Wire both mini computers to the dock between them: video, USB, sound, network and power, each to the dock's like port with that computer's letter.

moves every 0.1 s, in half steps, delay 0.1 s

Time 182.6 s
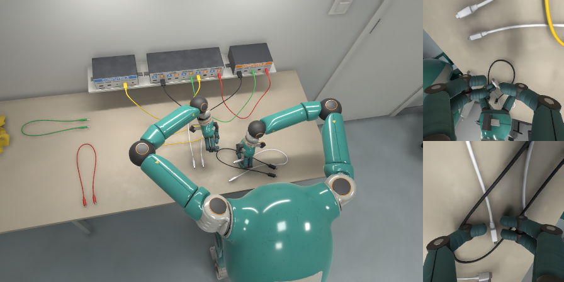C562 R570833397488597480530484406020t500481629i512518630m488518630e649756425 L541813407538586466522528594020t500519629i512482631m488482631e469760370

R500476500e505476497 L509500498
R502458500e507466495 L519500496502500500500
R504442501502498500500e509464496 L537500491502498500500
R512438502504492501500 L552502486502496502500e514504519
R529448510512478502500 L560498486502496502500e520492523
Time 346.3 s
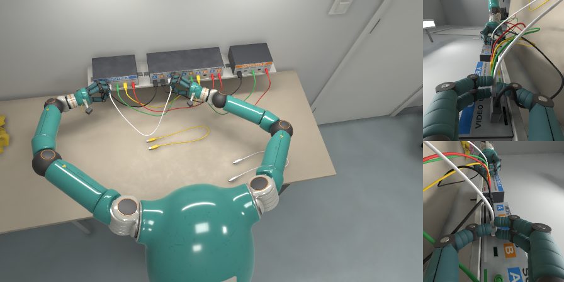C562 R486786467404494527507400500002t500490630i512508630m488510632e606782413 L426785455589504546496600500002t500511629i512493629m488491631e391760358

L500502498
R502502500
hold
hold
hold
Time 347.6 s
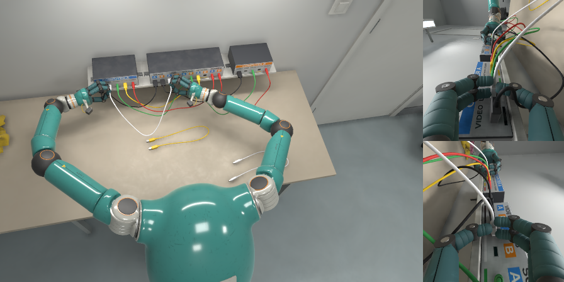C562 R486786467404494527506400500002t500490630i512508630m488510632e606782413 L426785455588504546496600500002t500511629i512492629m488491631e390760358

Rt500489501i500511501m500510499 Lt500510502i500489502m500490500
Rt500489501i500511501m500510500 Lt500510502i500489502m500490501
Rt500495500i500505501m500505500 Lt500507500i500495501m500496501
R502502502t500500499i500501500m500501500 Lt500505499i500499500m500499500
Lm500501500
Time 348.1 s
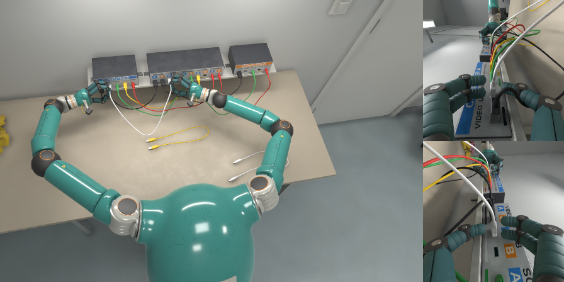C562 R486787467404494527506400500024t500479630i512520631m488520630e607782413 L426785454589504546496600500025t500522630i512480631m488480631e390760358

Rt500501500 Lt500501499
Lt500499500
Lt500498500
R502500500 L500500500t500498500
R503500495 L501500494t500497500
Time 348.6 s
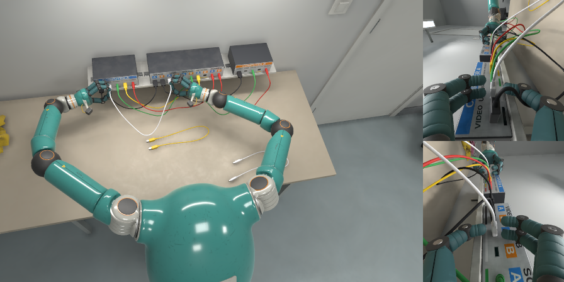C562 R486787467404494526506400500022t500480629i512519631m488519630e607782413 L426785454589504546496600500025t500523629i512481631m488481631e390760358

R507500485 L503500484
R510500469 L504500468
R515500454 L504498452
R524498440 L500494437
R533492429 L497492426
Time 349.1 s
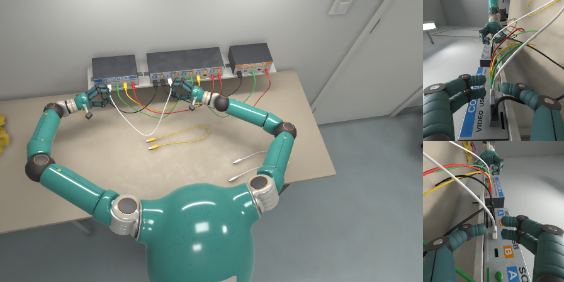C562 R488787461404495526506400500022t500480629i512519631m488519630e611783410 L427785448589504546496600500022t500520629i512481631m488481631e387758351

R540486422501500496500 L494490417500498498500
R546480422504504493500 L493488415499494496500
R544468433508510481500 L499490434496486487500
R539460449511514467500 L510494459493476476500
R532458464511518455500e530378494 L518500479484468470500
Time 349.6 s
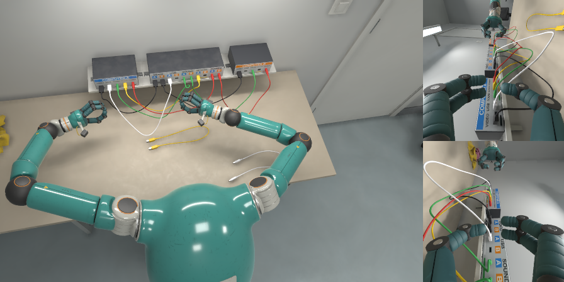C562 R501780440405504531495400496022t500480629i512519631m488519630e629777399 L426782426584498554503600499022t500520629i512481631m488481631e381750326

R528462473509520447500e513374498 L522504490474464466500
R526472475504514442500e493388503 L526506491466466469500
R523480476498508440500 L529508489458470475500
R521490476495496442500 L533512486451474480500
R519494475493484444500 L534512484446476483500
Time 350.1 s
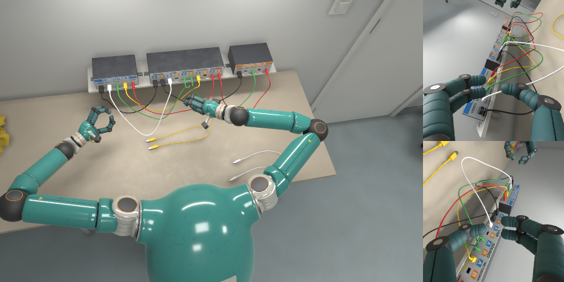C562 R508774433421543543450413494022t500480629i512519631m488519630e629753400 L432783424564497577531593478022t500520629i512481631m488481631e381746316

R516502479492474447500 L534514484445480489500
R512506480495466452500 L532516484447484491500
R507506485496472467500 L523514488460488496500
R504504491497484483500 L511508494478494500500
R501502494500490490500 L507504497485496501500
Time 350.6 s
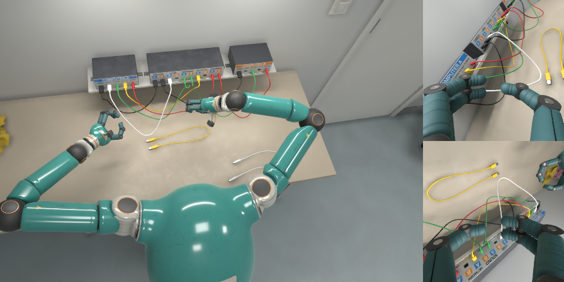C562 R512775427440576526420443482022t500480629i512519631m488519630e622743403 L440787420551529581546570446022t500520629i512481631m488481631e383741309

R503502496500490492500 L507504497487496502500e501490504
R503504496500490492500 L507504497488498500500
R503504496500490492500 L509506498488498500500e503488507
R501504496500490492500 L509504498488498500500e503490507
R501504496502490492500 L507506495488498500500
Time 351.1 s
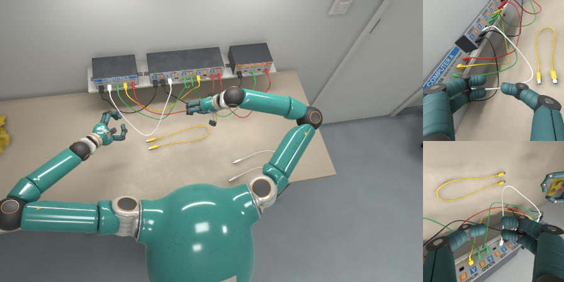C562 R513776426445581519418450474022t500480629i512519631m488519630e619742405 L442789419548539579548563440022t500520629i512481631m488481631e383739310

R503502496502490492500 L509502496488498500500
R505506493501480484500 L515506495475496501500
R509514485503464474500 L527514489456492503500
R510522482506452471500 L533522486445490507500
R509524484507446473500e473498515 L536526485441490511500
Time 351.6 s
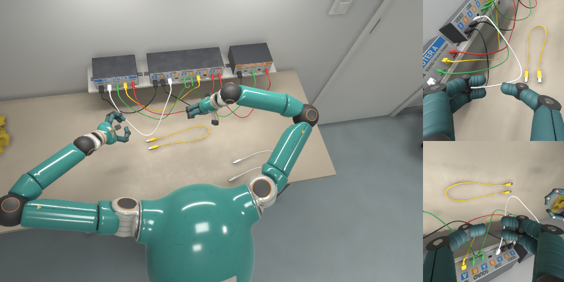C562 R515778423456589510419465453022t500480629i512519631m488519630e614742408 L446792417543560567551545427022t500520629i512481631m488481631e382743317

R510526482509444477500 L535528487440492514500
R512526482512444482500 L537528487442494517500
R512528482511442486500 L539530487445496522500
R512532482510440490500 L539536487445498528500
R514534482507440495500 L543540490448500534500
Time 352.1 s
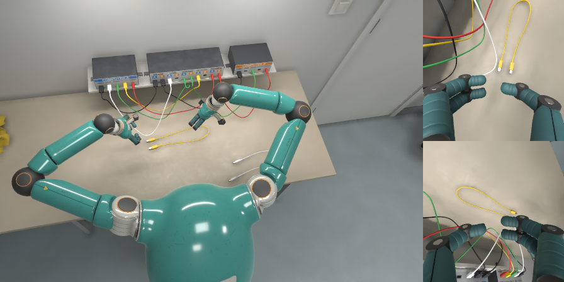C562 R518786418471596498451484414022t500480629i512519631m488519630e610745411 L457801412527592527552510415022t500520629i512481631m488481631e387757350

R515534485502440498500e508522502 L544542495455504540500e576518630
R515536485502438502500e510522500 L545544499466508546500e590510620
R515538485502438502500 L545546501477510553500e599502608
R517540485504442503500 L540546502489510553500e604484590
R517542485507444504500 L536540505498512553500e605466574
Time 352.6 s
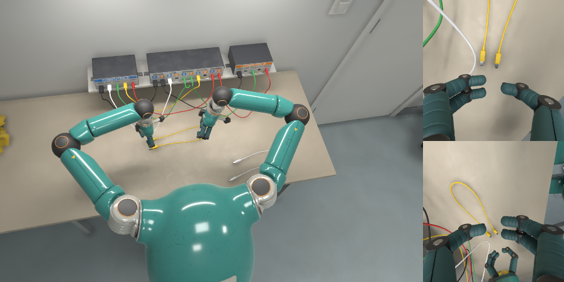C562 R522795413475596486501486401022t500480629i512519631m488519630e611750411 L467812411491599496547500412022t500520629i512481631m488481631e406759377

R517538485510454502500 L527530506503510546500e593464555
R512528490508468502500 L518520504506506530500e571470535
R505516495506482501500 L508510502505504515500e540480516
Le515490505
R500500500 L500500500500500500500
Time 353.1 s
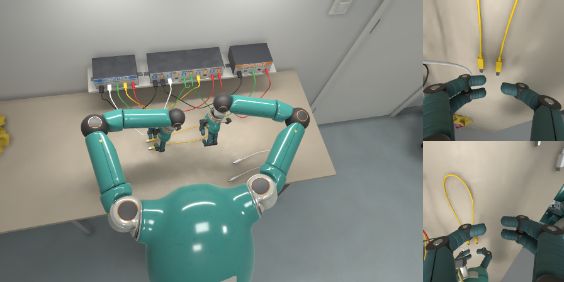C562 R526804410478596484538493408022t500480629i512519631m488519630e613755411 L472819412456590499537518409022t500520629i512481631m488481631e428751390

hold
hold
L504508501502500500500e504494501
L506520499504500501500e515490505
L508534500505500503500e517500507
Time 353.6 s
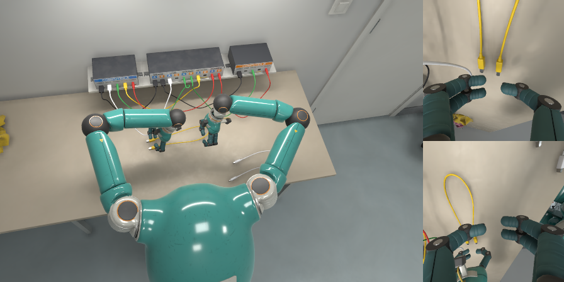C562 R526804410478596484537493407022t500480629i512519631m488519630e613755411 L473820412456590500538518409022t500520629i512481631m488481631e429750391

L508546500505498503500e516516509
L508544502506498501500
L502544498
L500528500
L500516500
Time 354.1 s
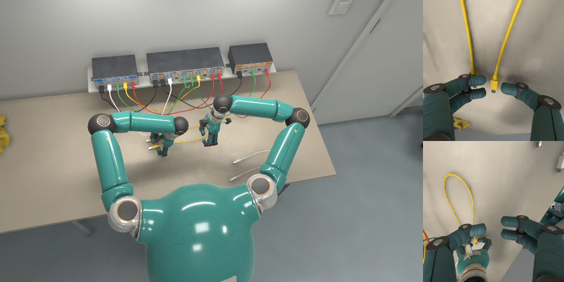C562 R526804410478596484537493407022t500480629i512519631m488519630e614755411 L474830412454589503538523410022t500520629i512481631m488481631e432754392

L500508500
hold
L500504500t500501501
Lt500501502
Li500501500m500501500
L500502500t500497501i500505500m500505500
L500498502t500496501
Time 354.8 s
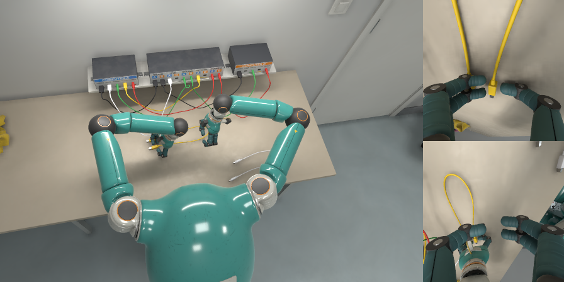C562 R526804410478596484537493407022t500480629i512519631m488519630e613755411 L474832412455589503538522410020t500519629i512481631m488482631e432755393

L500496502i500505500m500505500
Lt500497501i500505500m500505500
Lt500497500i500505500m500505500
Lt500497500i500505500m500505500
Lt500501500i500505500m500500499
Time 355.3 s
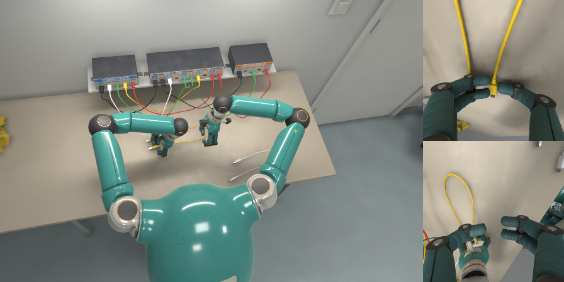C562 R526804410478596484537493407022t500480629i512519631m488519630e614755411 L474832412455589503538522410009t500514630i512488631m488488631e432755393

Li500505500
Lt500494496i500504497m500506497
Lt500484490i500511493m500514493
Lt500477483i500516488m500519488
Lt500481486i500514490m500516490
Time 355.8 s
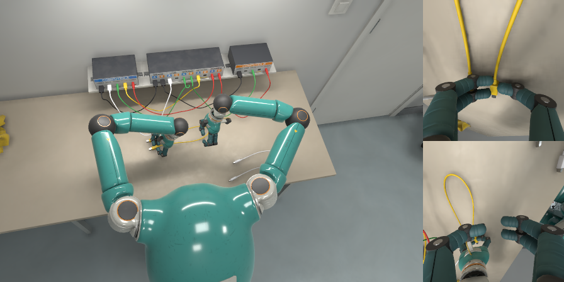C562 R526804410478596484537493407022t500480629i512519631m488519630e613755411 L474831412455589503538522410006t500514630i512492630m488489630e432755393

Li500514491
Lt500481486m500517491
hold
R498500498499498506500 L500496500
R495500493497496514500 L500490500t500478484i500517489m500519489
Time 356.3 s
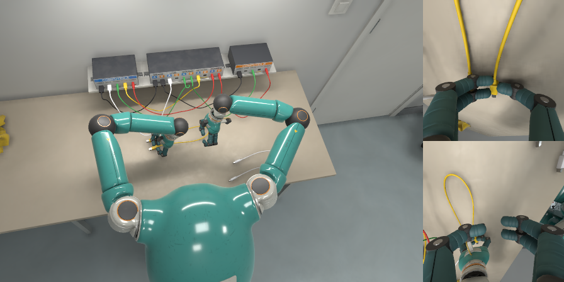C562 R526804410478596484538493408022t500480629i512519631m488519630e614755411 L474831412455589503538522410006t500513630i512492631m488489631e432755392

R490508490496496528500 L500474500t500480486i500515490m500517490
R479518492493494544500 L501454496m500518489
R464536505497498544500 L504442478505506505500i500516490
R449556522503506537500 L511438457510514510500e518432493
R427562530506510520500 L520444431512518513500e538420495
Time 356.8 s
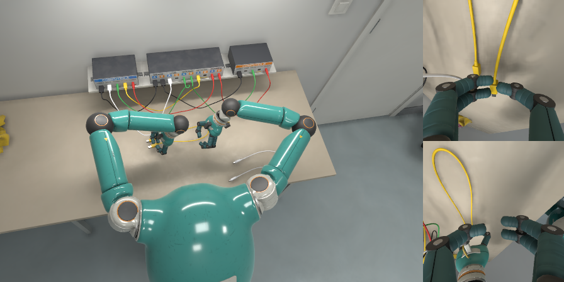C562 R521808409453586480541501409022t500480629i512519631m488519630e622763406 L475822410454588505536524410005t500513630i512492631m488489632e431750392

R408556531506512499500 L531454408510522512500t500479484i500517489m500519488e560418496
R392540521506510483500 L542466404499520504500e560440498
R380522507502506470500 L554472413487512491500t500477482i500519487m500521487
R375508493499502463500 L560486433483496484500t500475479i500520485m500523484
R379494484499498463500e316464524 L559500459484478487500t500474477i500521484m500524483
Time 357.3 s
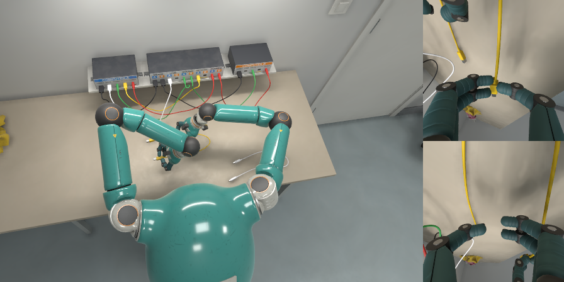C562 R495821415455588487534503406022t500480629i512519631m488519630e596771418 L484811388452586517519529406005t500513631i512492631m488489632e444732391

R406490481498496469500e348464504 L546510483491474492500
R438490485498496479500e397476494 L527514497498478500500t500476481i500519487m500521486
R465494491498498489500 L512510502502484502500t500479484i500517489m500519488
Li500516489
hold
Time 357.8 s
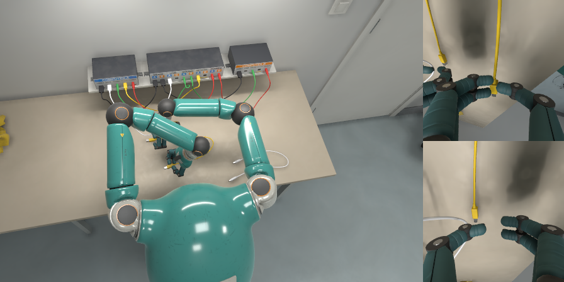C562 R473819411478596484537493407022t500480629i512519631m488519630e561764420 L494812382455589503538522410005t500513631i512492632m488489632e451735393

hold
R500502500
R498512502500504500500
R497524504500508498500
R496536507500512500500
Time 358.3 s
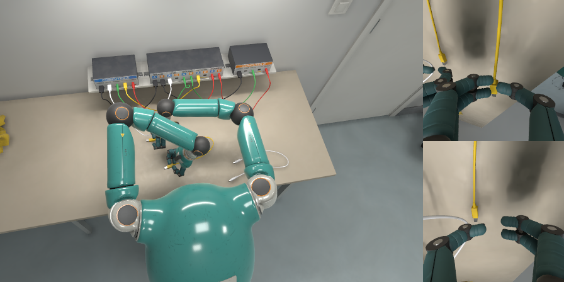C562 R473821411478596485534493406022t500480629i512519631m488519630e561766420 L494812382455589503538522410005t500513631i512492632m488489632e451735393

R496542511500514500500
R494534519502510500500
R493520527502506500500
R494510531
R494504529
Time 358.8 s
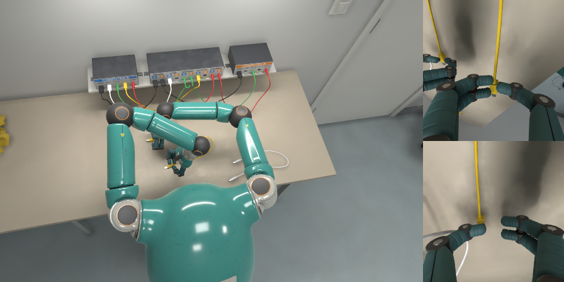C562 R471829415477596487526493404022t500480629i512519631m488519630e560770419 L494812382455589503538522410005t500513631i512492632m488489632e451735393

R496506520
R498512512
R499518506
R500522502
R500520500
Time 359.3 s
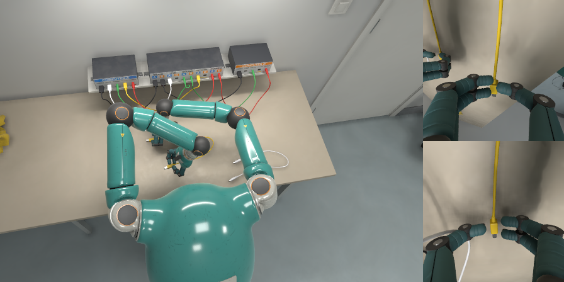C562 R470832420477596487526494404022t500480629i512519631m488519630e559772419 L494812382455589503538522410005t500513631i512492632m488489632e451735393

R500512500
R500506500
hold
hold
R500500500t500504500i500497501m500496500
R500496500i500496501
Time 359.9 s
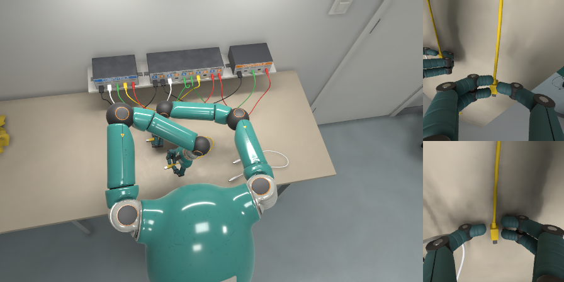C562 R470834420477597487526493404022t500480629i512519629m488519630e558773419 L494812382455589503538522410005t500513631i512492632m488489632e451735393

Rt500504500m500496500e500490502
Rt500503500i500496500m500496500
Rt500503500i500495500m500496500 L500500500
Rt500503500m500496500
Rt500503500i500495500m500495500
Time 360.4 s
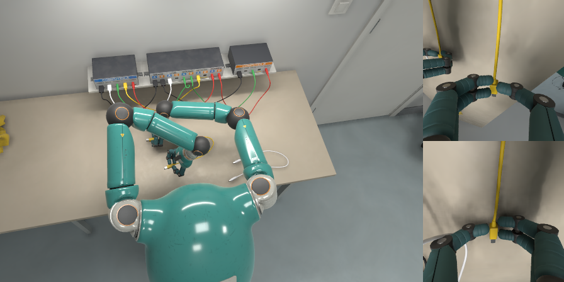C562 R470834420477597487526494404011t500485629i512513630m488514630e559772419 L494812382455589503538522410005t500513631i512492632m488489632e451735393

Rt500498500i500495500m500501500
Rt500504497i500496498m500496498
Rt500515490i500489493m500488493
Rt500523483i500483488m500481488
Rt500524481i500481487m500479487
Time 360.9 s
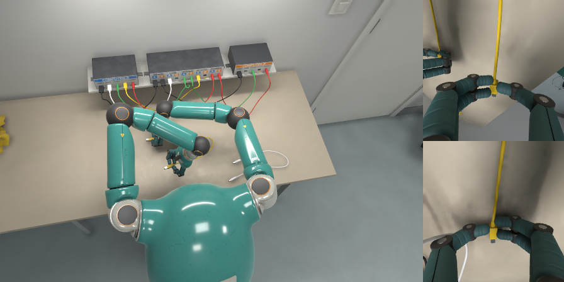C562 R470834420477597487526494404006t500487629i512509629m488511630e559772419 L494812382455589503538522410005t500513631i512492632m488489632e451735393

hold
Rt500524480
R500500500m500478486
R500496498t500525480i500481488 L498492498495504493500
R501490494 L495484497491510486500
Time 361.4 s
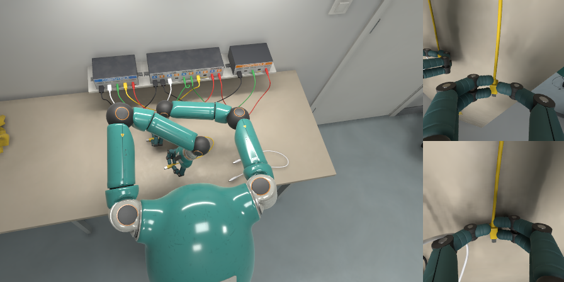C562 R470834420477596487526494404005t500488629i512508629m488512630e559772419 L494812382455589503538522410005t500513631i512492632m488489632e450735393

R503482484 L491470496485522474500
R506476473498502500500 L489458496483532464500
R512474462495504503500 L488450498486538458500t500478483i500518488m500520487
R519476457493508507500 L487448504492542458500t500476481i500519486m500522486
R531476466485518511500 L487448514498544459500t500474479i500521485m500523484
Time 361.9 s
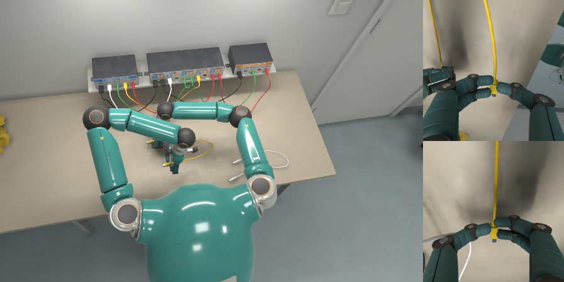C562 R472828413475596486524492403005t500488630i512508630m488512631e564770420 L492802381484599499515502401005t500513631i512492632m488489632e424735384

R542474476476528518500 L487452522504548460500t500474477i500522484m500524483e405514444
R546474485469534522500 L488456528508550461500e414518442
R546474487467536524500 L487460534511550464500e424520442
R543474488467536524500 L486462538515550464500e435528446
R543470490467536524500 L487464542517550465500e443532450
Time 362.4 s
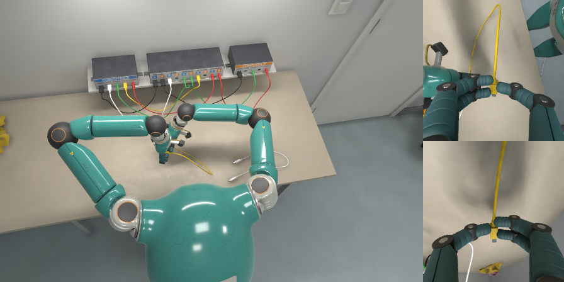C562 R482821407455586475502473404005t500488630i512508630m488512631e584774420 L490791387518598504475508404005t500513631i512492632m488489632e406739372

R538468491467534524500 L487466546519548465500
R536464491466534526500 L484466548522548464500t500474478i500521484m500524484
R532458494464534527500e580512465 L482468551524546462500t500477482i500519487m500521486
R529450500464534527500e577508462 L481470555526544460500t500479484i500517488m500519488
R528442514468532526500 L478472557529538457500
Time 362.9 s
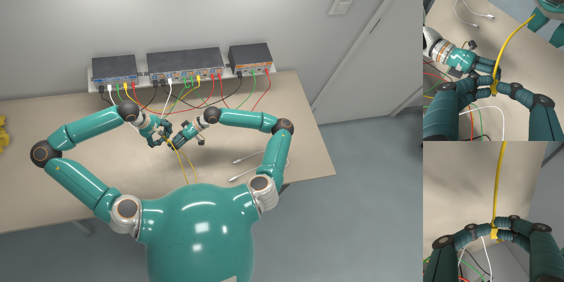C562 R492811405428563471481442421005t500488630i512508630m488512631e608780412 L487780400552585505444539427005t500513631i512492632m488489632e393748360

R525438529472530527500 L474474558529534455500
R519430547476528526500 L470474559532528453500t500478483i500518488m500520487
R516428562481524523500 L468476559534522452500t500479484i500517488m500519488
R512426572483522523500 L462476560537512450500
R510428573485522525500e507504493 L458478557537504450500t500478483i500518488m500520487
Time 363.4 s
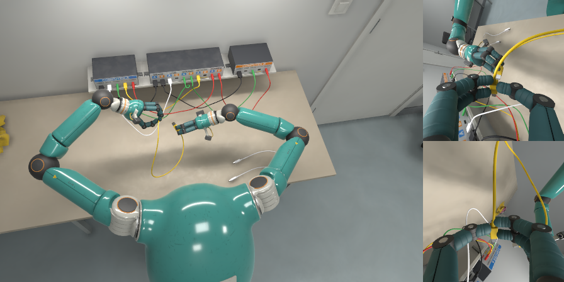C562 R498790417408534483479418446005t500488630i512508630m488512631e623781404 L479771418587549506456582464005t500513631i512492632m488489632e388766354

R514430572480520527500e505512493 L453478552536492452500e498586479
R522432574474518529500e502528492 L449478549536480454500t500477482i500519487m500521486e507610477
R532438572467516532500e500534490 L444478544533470458500t500478483i500518488m500520487e511614467
R539444569462514529500 L441478539530462463500t500476480i500520486m500522485e508590459
R542446564458514524500 L440476533524454472500
